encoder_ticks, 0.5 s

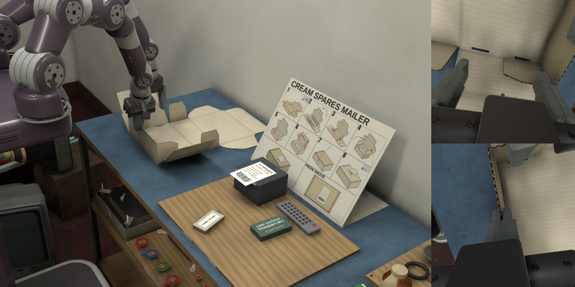R joints -26 36 57 64 48 21 -106, 414 49 831, 1 31 -95, 100 -5 0, 2. L joints -8 58 12 83 -1 28 -81, 497 125 845, -3 1 -100, -100 0 3, 94. Torso joints 769. Base. Camera -222 -1404 1673, 48 72 -50, 84 -55 1
1754,2456,2697,2771,2592,2291,843,2,1953,2711,2187,2994,2042,2367,1126,94,769,0,0,2048

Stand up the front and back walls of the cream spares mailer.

1754,2461,2697,2767,2593,2292,842,0,1958,2705,2161,2960,2046,2416,1105,94,768,0,0,2048
